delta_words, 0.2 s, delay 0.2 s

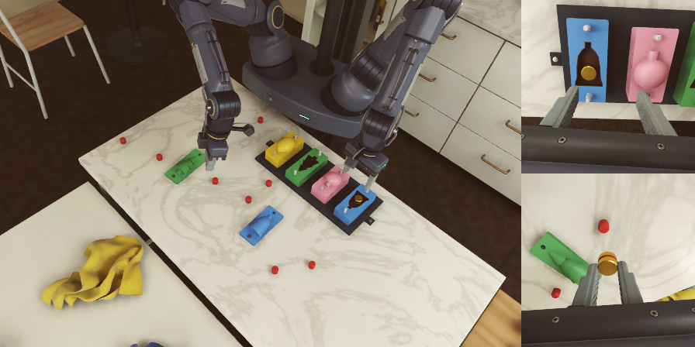R -97 990 790, -21 98 -6, 25 0 -97, 22. L 333 985 752, 0 100 1, -67 -1 74, 70. Base. Camera 1956, 4 79 61, 100 -5 0

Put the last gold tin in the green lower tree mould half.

R right 118 down 1 away 26 tipaway 0 close 22 L right 75 down 1 near 58 cw 2 B500500500
